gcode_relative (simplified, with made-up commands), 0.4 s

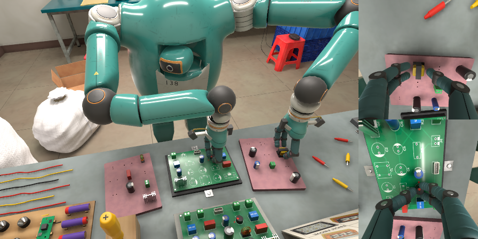R 401 41 38, -3 -1 -100, -100 1 3, 5, tips 0 -12 145, 12 10 146, -12 11 146. L 424 276 39, 0 0 -100, 98 -19 0, 32, tips 0 25 145, 12 -24 147, -12 -24 147. Base. Camera 808 -127 594, -73 11 -67, 19 98 -4

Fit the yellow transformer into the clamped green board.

T1 G91 G1 X0.0 Y0.2 Z-1.4 A0.0 B0.0 C0.0 S0.0
T2 G91 G1 X0.2 Y-0.1 Z-2.5 A0.0 B0.0 C0.0 S32.2
